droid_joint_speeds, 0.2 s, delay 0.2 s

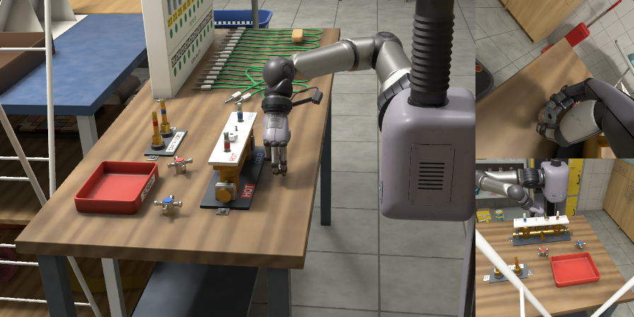R joints 137 85 50 132 -56 -66 -48, 327 -149 825, 0 1 -100, 2 100 1, 19, tips 13 24 104, 20 56 105, 5 55 104, -8 36 47. Torso joints 594. Base. Camera 168 1147 1495, 17 -88 -44, -99 -16 -6

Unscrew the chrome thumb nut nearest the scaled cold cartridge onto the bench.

[-0.01, -0.03, -0.01, 0.00, -0.01, 0.01, 0.00, 0.93, -0.005, -0.048, 0.013, 0.005, 0.029, 0.008, 0.000, 0.021, 0.007, 0.000, 0.000, 0.000, 0.000, 0.000, 0.000, 0.00]
